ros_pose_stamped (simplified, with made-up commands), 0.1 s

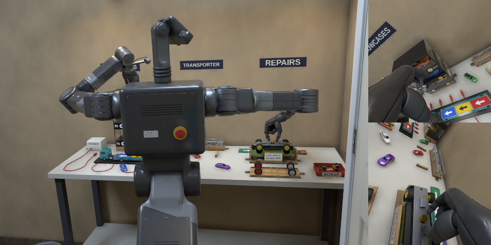R 451 -483 113, 0 0 -100, 57 82 0, 13, tips 15 27 124, 15 67 126, 7 43 74, -10 40 66, -21 39 59. L 475 194 365, 0 0 -100, -100 0 0, 96, tips 15 12 123, 21 -106 124, 4 -106 125, -13 -107 122, -28 -104 102. Base. Camera -1241 -144 669, 96 6 -26, 5 -100 -5
right_pose: {position: {x: 0.4514, y: -0.4828, z: 0.1135}, orientation: {x: -0.296, y: -0.955, z: 0.002, w: 0.001}}
right_gripper: {position: 0.0130}
right_thumb: {thumb_x: 0.0150, thumb_y: 0.0272, thumb_z: 0.1242}
right_index: {index_x: 0.0146, index_y: 0.0673, index_z: 0.1260}
right_middle: {middle_x: 0.0065, middle_y: 0.0431, middle_z: 0.0735}
right_ring: {ring_x: -0.0096, ring_y: 0.0399, ring_z: 0.0663}
right_little: {little_x: -0.0214, little_y: 0.0390, little_z: 0.0593}
left_pose: {position: {x: 0.4747, y: 0.1940, z: 0.3655}, orientation: {x: 0.707, y: -0.707, z: -0.002, w: 0.001}}
left_gripper: {position: 0.0960}
left_thumb: {thumb_x: 0.0151, thumb_y: 0.0120, thumb_z: 0.1231}
left_index: {index_x: 0.0211, index_y: -0.1057, index_z: 0.1242}
left_middle: {middle_x: 0.0040, middle_y: -0.1062, middle_z: 0.1253}
left_ring: {ring_x: -0.0125, ring_y: -0.1069, ring_z: 0.1215}
left_little: {little_x: -0.0281, little_y: -0.1044, little_z: 0.1022}
base: {forward: 0.0000, left: 0.0000, turn_left: 0.000}

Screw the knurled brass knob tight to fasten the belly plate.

right_pose: {position: {x: 0.4517, y: -0.4829, z: 0.1130}, orientation: {x: -0.034, y: -0.999, z: 0.002, w: 0.000}}
right_gripper: {position: 0.0134}
right_thumb: {thumb_x: 0.0143, thumb_y: 0.0277, thumb_z: 0.1241}
right_index: {index_x: 0.0144, index_y: 0.0668, index_z: 0.1259}
right_middle: {middle_x: 0.0065, middle_y: 0.0432, middle_z: 0.0738}
right_ring: {ring_x: -0.0096, ring_y: 0.0399, ring_z: 0.0664}
right_little: {little_x: -0.0211, little_y: 0.0392, little_z: 0.0585}
left_pose: {position: {x: 0.4753, y: 0.1939, z: 0.3652}, orientation: {x: 0.707, y: -0.707, z: -0.002, w: 0.001}}
base: {forward: 0.0001, left: -0.0001, turn_left: 0.000}
